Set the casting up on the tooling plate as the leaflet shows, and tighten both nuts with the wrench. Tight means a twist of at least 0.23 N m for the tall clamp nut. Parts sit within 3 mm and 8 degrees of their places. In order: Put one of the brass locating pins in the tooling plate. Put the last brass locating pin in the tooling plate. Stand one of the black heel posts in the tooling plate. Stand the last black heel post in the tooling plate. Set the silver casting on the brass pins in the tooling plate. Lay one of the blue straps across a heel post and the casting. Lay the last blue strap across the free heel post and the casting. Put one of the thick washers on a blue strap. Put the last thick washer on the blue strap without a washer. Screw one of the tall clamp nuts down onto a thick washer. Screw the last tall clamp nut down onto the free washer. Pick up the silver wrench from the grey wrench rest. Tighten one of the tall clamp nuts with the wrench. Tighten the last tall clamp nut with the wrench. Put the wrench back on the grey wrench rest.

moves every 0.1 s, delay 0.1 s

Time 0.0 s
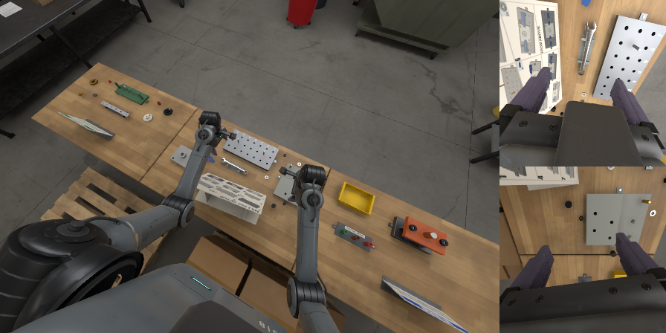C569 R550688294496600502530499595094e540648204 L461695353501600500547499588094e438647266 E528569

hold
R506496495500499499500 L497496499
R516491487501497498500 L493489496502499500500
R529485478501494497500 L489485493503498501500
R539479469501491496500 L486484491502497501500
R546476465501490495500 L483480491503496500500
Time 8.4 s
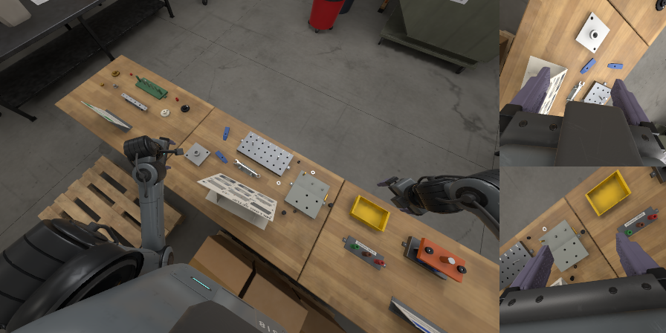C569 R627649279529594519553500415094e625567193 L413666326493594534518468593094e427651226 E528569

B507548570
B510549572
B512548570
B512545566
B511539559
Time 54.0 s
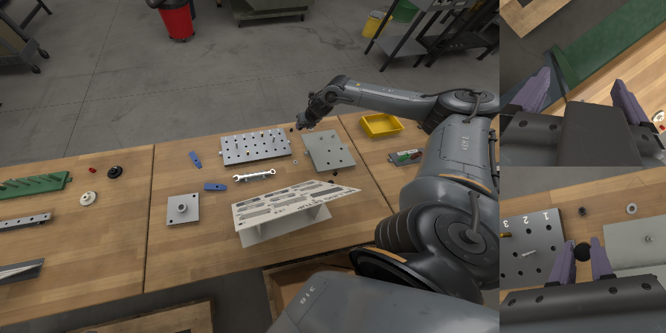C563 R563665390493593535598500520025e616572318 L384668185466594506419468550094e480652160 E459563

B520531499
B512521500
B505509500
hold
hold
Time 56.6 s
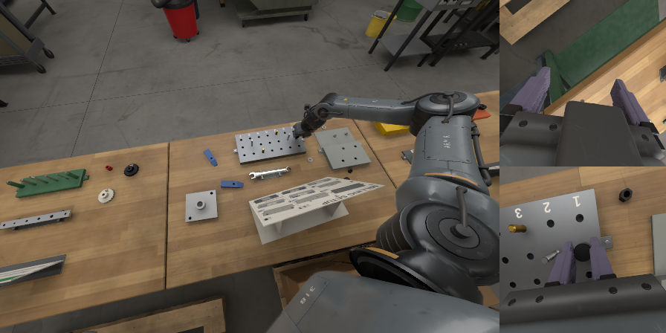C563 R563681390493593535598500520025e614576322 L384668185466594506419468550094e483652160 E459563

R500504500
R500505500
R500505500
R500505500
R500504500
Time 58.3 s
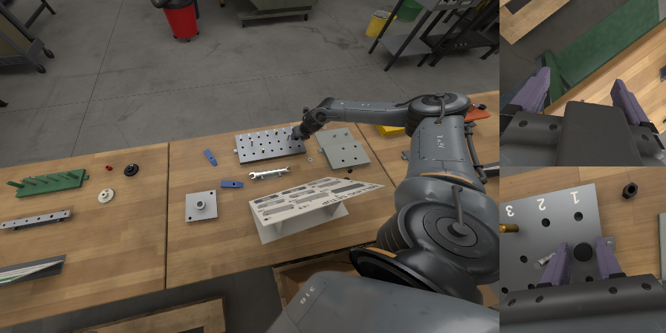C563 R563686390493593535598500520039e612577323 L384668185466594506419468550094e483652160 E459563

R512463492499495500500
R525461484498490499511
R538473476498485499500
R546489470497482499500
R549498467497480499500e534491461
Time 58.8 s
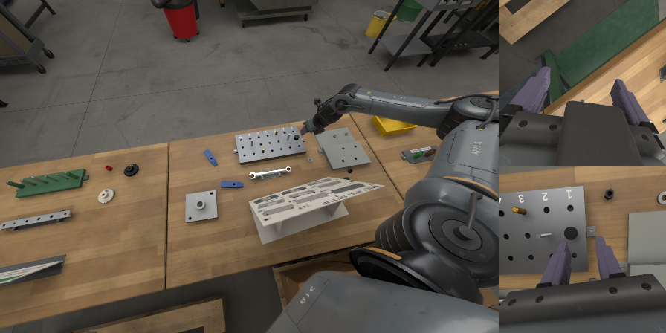C563 R574668383489594532594499534040e627571311 L384668185466594506419468550094e483652160 E459563

R548500467498480499500e530492460
R547502465499480500500e525492460
R545504461499479500500e521489461
R541506457499479500500e518487462
R537507454500479501500e514486464
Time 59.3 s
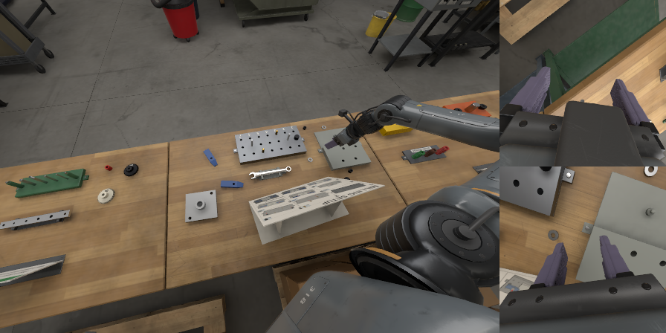C563 R600668364480595523574500567050e642565289 L384667185466594506419468550094e482652160 E459563

R531510450500479501500e511485467
R527511449500479501500e508486471
R521511452501481502500e505490475
R516511457501484502500e504491478
R510508468500489501500
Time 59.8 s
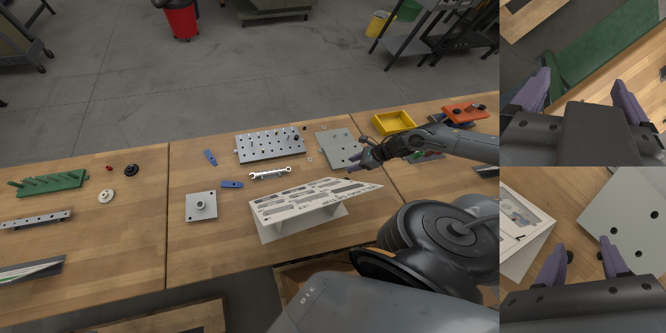C563 R618674335470594513540500592050e648557269 L385668185466594506419468550094e483652160 E459563

R506506479500493501500
R503503490
R501501497500499500500
R500500500
hold
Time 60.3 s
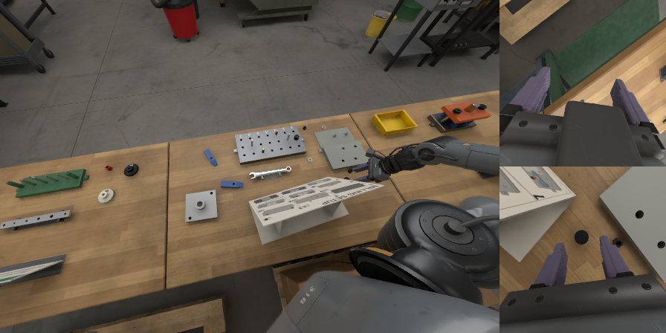C563 R620676326467594511531500595050e649555267 L384668185466594506419468550094e483652160 E459563

R499501500
R496511500
R493520500500501500500
R492522501
R493520502
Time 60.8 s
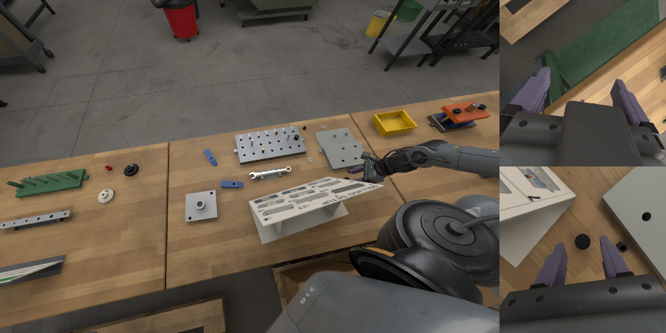C563 R618682327468594511532500595050e648558270 L384668185466594506419468550094e483652160 E459563

R494516502e499510509
R496511502e500509504
R498506500
hold
hold
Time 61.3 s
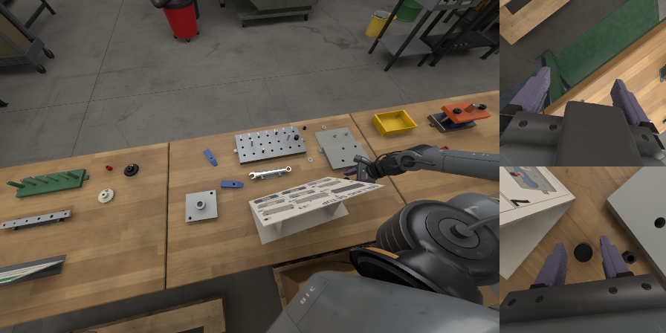C563 R616689327468594511532500595050e648563274 L384668185466594506419468550094e483652160 E459563

R500500501500500500469
R500500500
hold
hold
hold
hold
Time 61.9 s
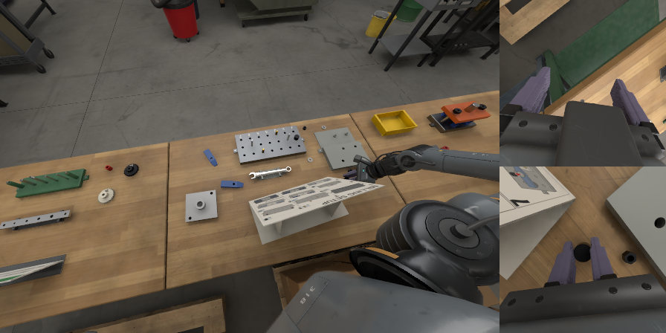C563 R616689327468594511532500595025e648563274 L384668185466594506419468550094e483652160 E459563

hold
R500500500500500500493
R500500500500500500504
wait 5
R500486500
R500470501
R499457506e502481481
R496450514500501500500e501481483
R492459531500503500500e498491502
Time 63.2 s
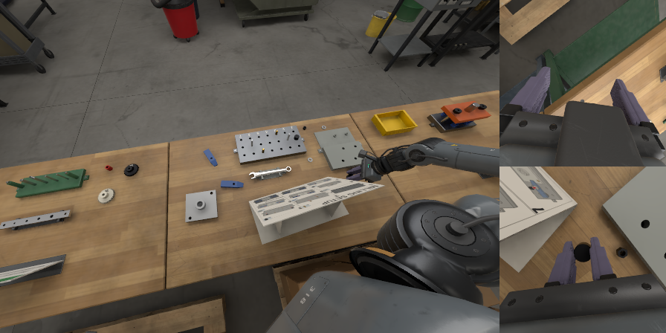C563 R615677328468594511532500595025e648557269 L384668185466594506419468550094e483652160 E459563

R487475546500505500500e494503525
R479489553499506500500e492512538
R472497552500506500500e489516542
R461500543500507499500e489516537
R452500533500507499500
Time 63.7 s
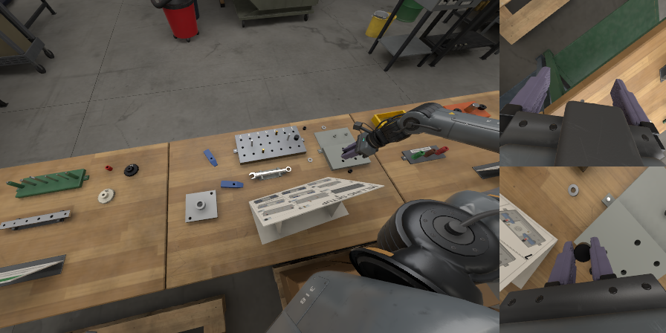C563 R606665352469594513541501591025e645559281 L384668185466594506419468550094e483652160 E459563

R445500524501507500500
R443500517501507500500
R442500511500506500500
R441499508500505500500
R441499507500506500500
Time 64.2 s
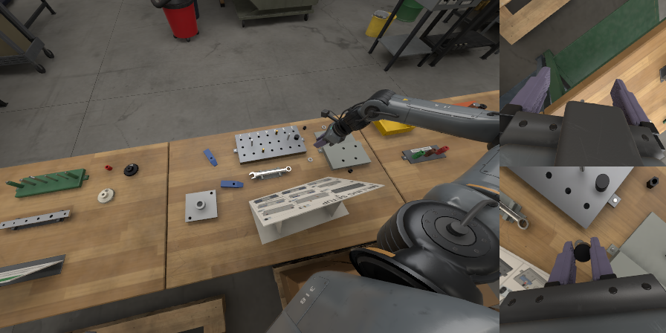C563 R576664364472594517552500585025e637565299 L384667185466594506419468550094e482652160 E459563

R440500508500506500500
R441500508500506500500
R441499507500506500500
R441499507501506500500e461508532
R441500507501506500500e457506530
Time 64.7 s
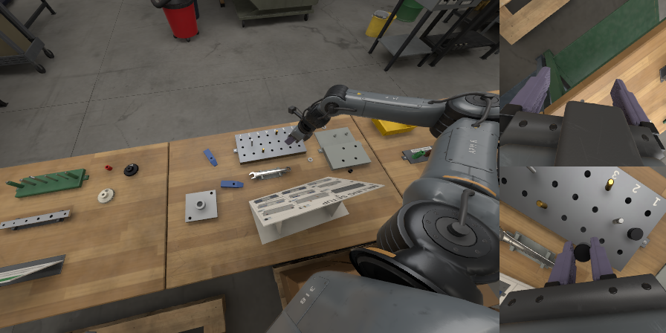C563 R543664368474594520562500579025e620573317 L384667185466594506419468550094e482652160 E459563

R441499508501505501500e453509527
R442501507500505500500
R441500507500506500500
R441501507500506501500
R444508506501505501500
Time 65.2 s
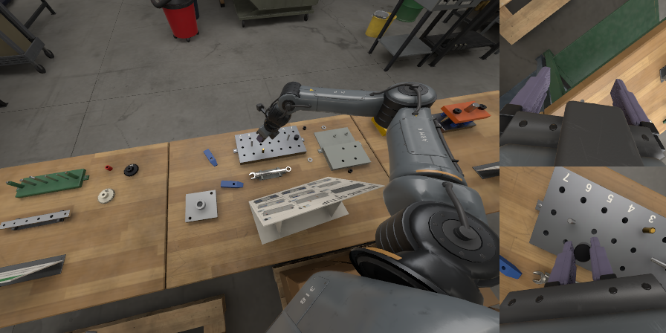C563 R510665373476594523570500571025e593578332 L384668185466594506419468550094e483652160 E459563

R451517505501505500500
R470526503
R489530502
R501526501
R503518500
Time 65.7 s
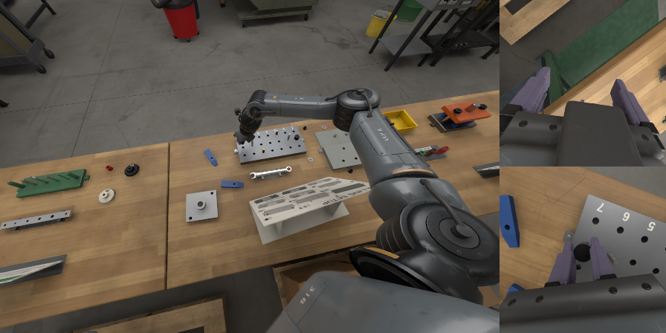C563 R489677375478594525575500566025e571586335 L384668185466594506419468550094e483652160 E459563

R500509500
hold
R501500501500501500500
hold
hold
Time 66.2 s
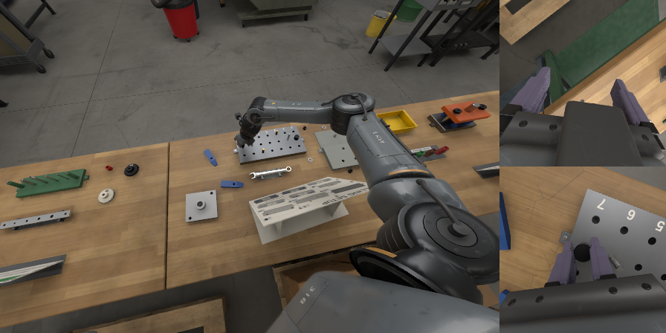C563 R489680375478594526575500566025e570587335 L384668185466594506419468550094e483652160 E459563

hold
R499501500
R499503500
R500505500
R501505500
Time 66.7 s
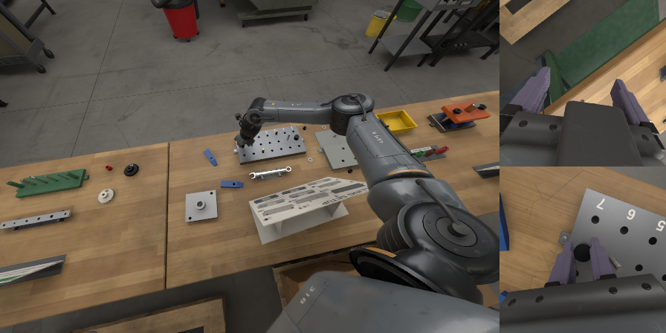C563 R489682375478594526575500566025e570588335 L384668185466594506419468550094e483652160 E459563

R500505500
R500505500
R500504500500500501500
R500504501
R500504500
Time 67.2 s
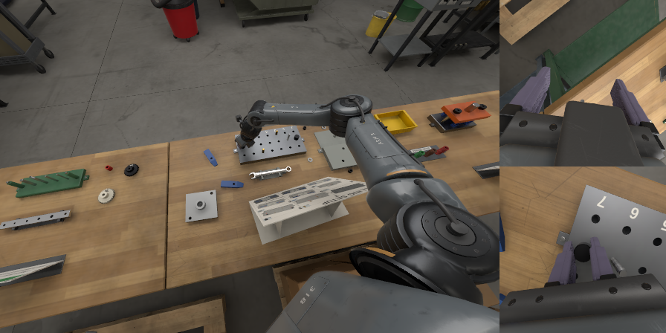C563 R489684375477594526575500566025e570589334 L384668185466594506419468550094e483652160 E459563

R500504500
R500503500
hold
hold
R500500500500500500514
hold
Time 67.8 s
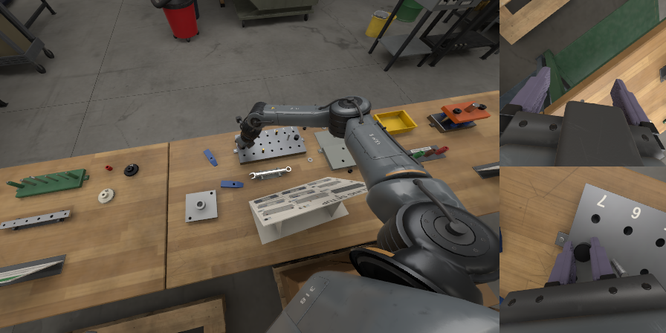C563 R489686375477594526575500566025e569590334 L384668185466594506419468550094e483652160 E459563

hold
hold
R500498500
R499487498e502492502
R497475494500499500531e505486503
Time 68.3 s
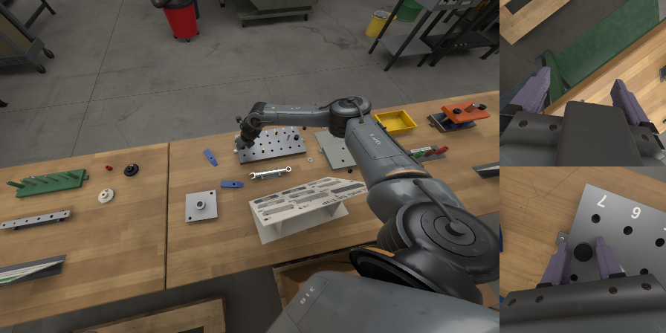C563 R489685375477594526575500566039e569590334 L384668185466594506419468550094e483652160 E459563

R490470481500496499500e503485503
R482471466500493499500
R476480455499492500500
R474489450499491500500
R474496448499491499500
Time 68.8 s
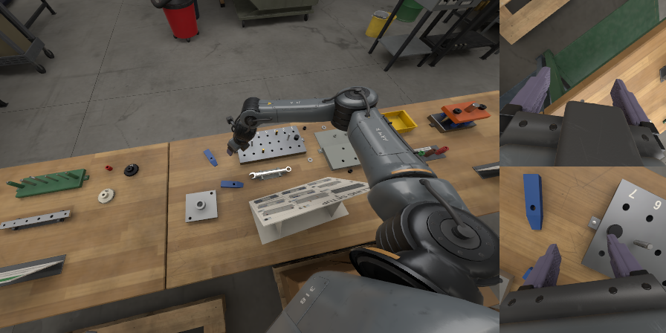C563 R479671356474594522566500575070e568584336 L384668185466594506419468550094e483652160 E459563

R473499448500491500500
R473501448500491500500
R474501448500491500500
R473502448500490500500e469503496
R473503449500490500500
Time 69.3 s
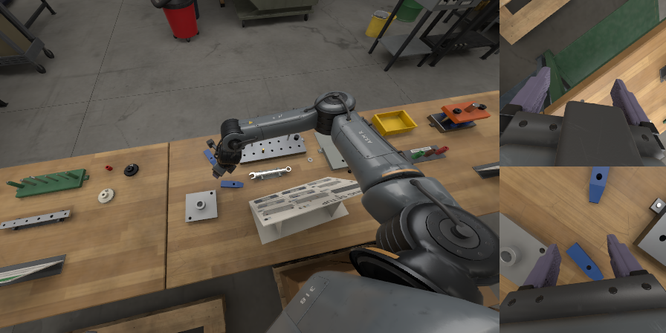C563 R465671327471594518552500585070e553587334 L384668185466594506419468550094e483652160 E459563

R473504449500491500500
R475507449500491500500
R477508454500492501500
R480507462500493501500
R486506472500495500500
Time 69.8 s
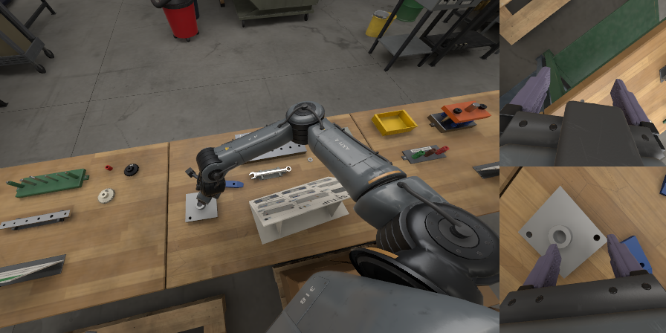C563 R451674301468594513537500593070e536591328 L384667185466594505419468550094e483652160 E459563

R491504481500497500500
R495502491
hold
hold
hold
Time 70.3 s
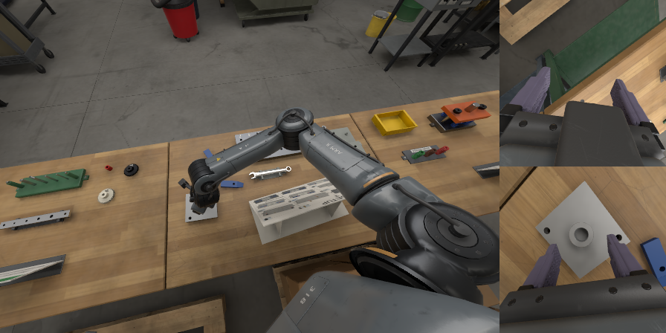C563 R448675296467594513535500594070e532593326 L384668185466594506419468550094e483652160 E459563

R494510501
R489521502
R490523502
R492519502500500501500
R494516503
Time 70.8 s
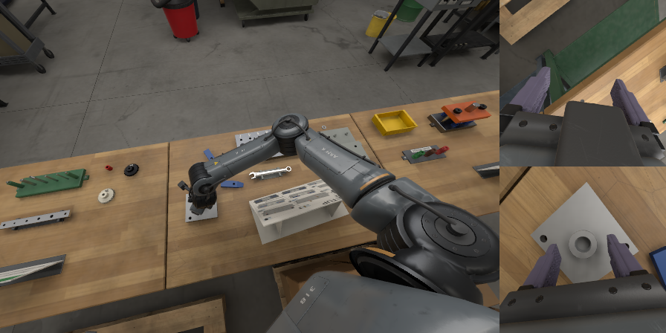C563 R445683296467594512535500594070e529596324 L384667185466594506419468550094e483652160 E459563

R496513502
R498507501
hold
hold
R500499500500500500463
hold
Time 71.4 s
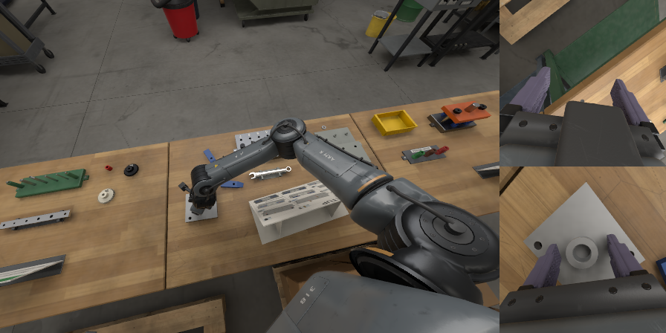C563 R443688297467594512535500594070e529599322 L384668185466594506419468550094e483652160 E459563

hold
hold
hold
hold
hold
hold
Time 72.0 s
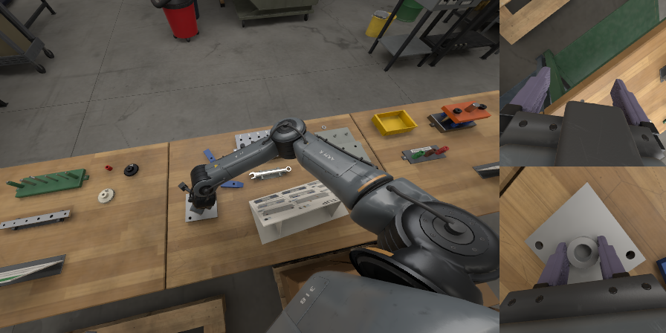C563 R443688297467594512535500594044e529599322 L384668185466594506419468550094e483652160 E459563

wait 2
R500487501
R501472501
R501457505
R507450511
R514453518e518473516
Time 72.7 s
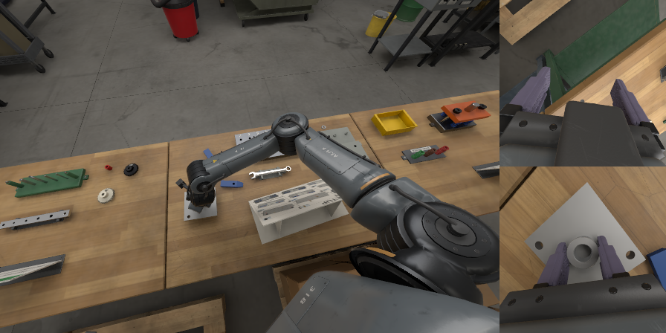C563 R444678298467594512535500594044e529594325 L384667185466594506419468550094e483652160 E459563

R521462524e527478517
R527473529e534483516
R530482532e540487515
R531489534e542491512
R532494534500499500500e543494509
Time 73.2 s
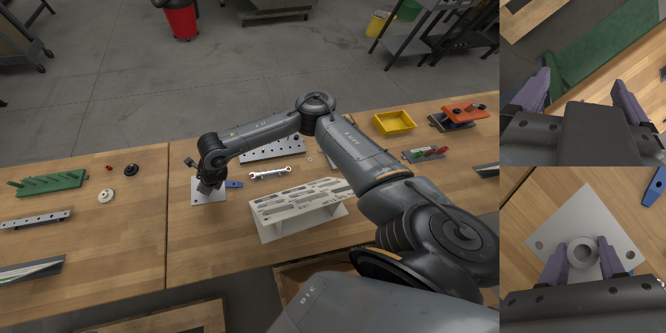C563 R459662313467594512535500594044e550584334 L384668185466594506419468550094e483652161 E459563

R532496535e544494507
R533497535e542494504
R533497535e542493502
R533497534e539494499
R532497534e536495497
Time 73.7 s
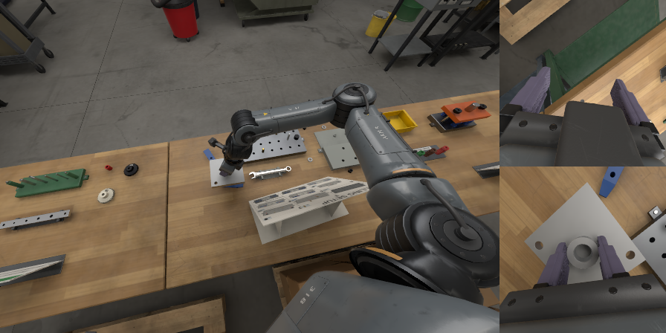C563 R475661330467594512534500594044e569581336 L385667185466594506419468550094e483652160 E459563

R532497535e536494496
R533497535500499501500e534494494
R534497534e531494493
R534497534501500500500e528494493
R533497534e525494493
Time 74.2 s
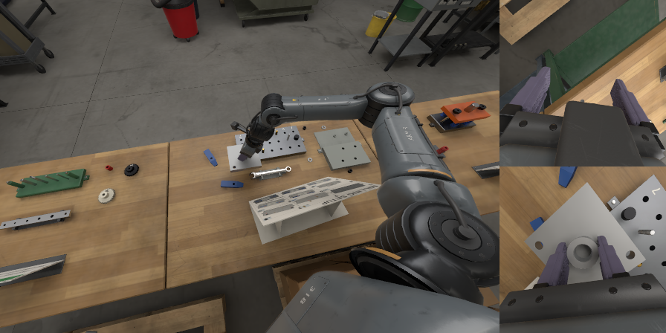C563 R496662350467594511533501594044e591578333 L384668185466594506419468550094e483652161 E459563

R532496535e522494493
R532496535e518493494
R533497535500499500500
R534498534
R533501534501500500500
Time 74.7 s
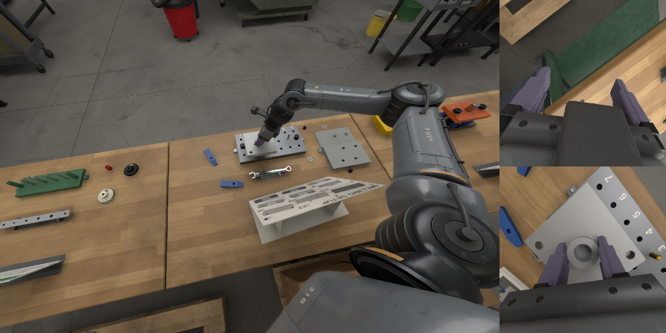C563 R514661369466594511532501595044e601575329 L384667185466594506419468550094e483652160 E459563

R531505532
R522512524
R512518514
R504519504
R501514501
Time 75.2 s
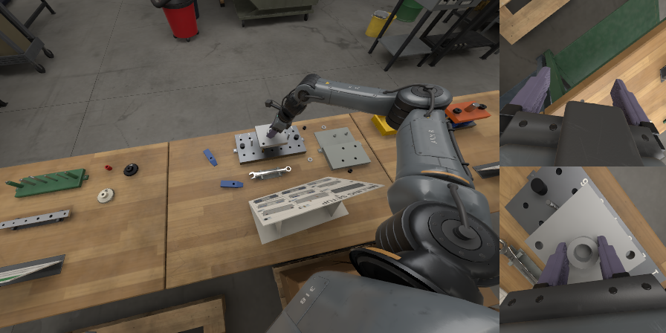C563 R526669382466594511532500595044e602578329 L384667185466594506419468550094e482652160 E459563

R500505501
hold
R500496501
hold
hold
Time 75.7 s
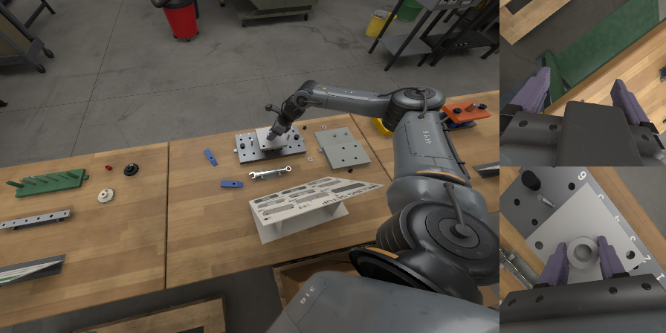C563 R526672382467594511532500595044e601578329 L384667185466594506419468550094e483652160 E459563

hold
R500496502
hold
R500496502
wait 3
R500499501500499501500
R500501501
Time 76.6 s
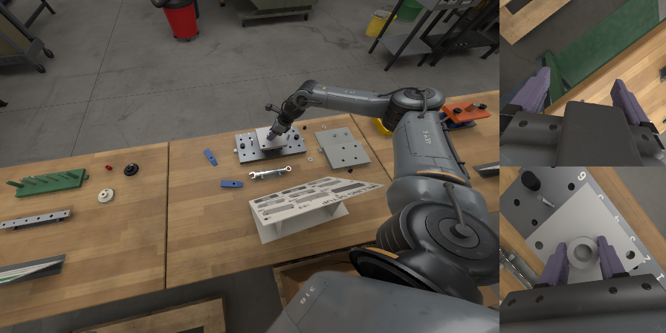C563 R526672382466593511532500595044e601578329 L384667185466594506419468550094e483652160 E459563

R501502501
R501502501
R501502501
R500502501
R500502501
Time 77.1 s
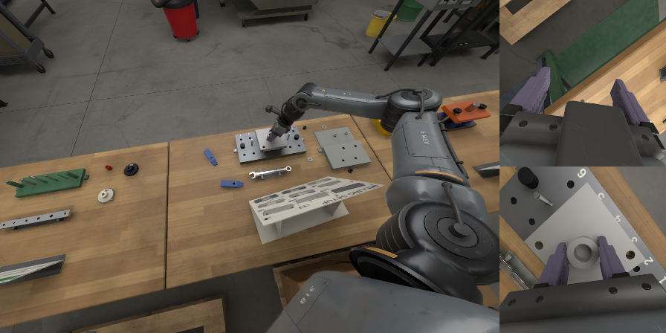C563 R526675382466593511531500595044e600580329 L384667185466594506419468550094e483652160 E459563

R500502501
R501502501
R501502501
R501502501
R500502501
